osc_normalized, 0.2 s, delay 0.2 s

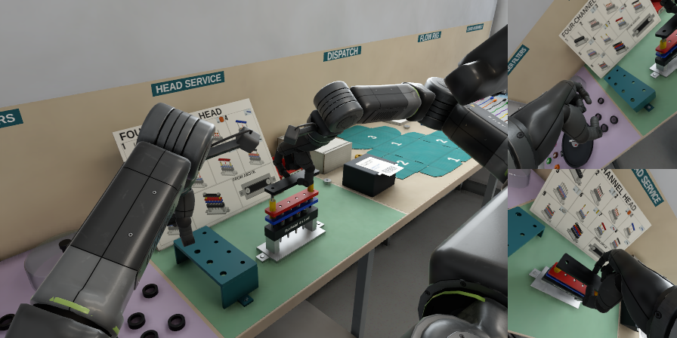R 501 -51 1010, 1 -7 -100, 100 -1 1, 15, tips 17 26 107, 18 66 108, 6 45 62, -10 42 56, -22 42 51. L 443 269 1053, 0 0 -100, -99 17 0, 16, tips 17 -25 106, 17 -69 107, 6 -43 74, -10 -41 66, -22 -39 60. Base. Camera -10 476 1390, 70 -57 -43, -64 -77 -4

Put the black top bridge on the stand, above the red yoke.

[0.000, 0.002, -0.006, 0.000, 0.000, 0.000, 1.00, 0.000, 0.000, 0.000, 0.000, 0.000, 0.000, 0.000, 0.000, 0.000, 0.000, 0.000, 0.000, 0.000, 0.000, 0.000, 0.000, 0.000, 0.000, 0.000, 0.000, 0.000, 0.66, 0.000, 0.000, 0.000, 0.000, 0.000, 0.000, 0.000, 0.000, 0.000, 0.000, 0.000, 0.000, 0.000, 0.000, 0.000, 0.000, 0.000, 0.000]
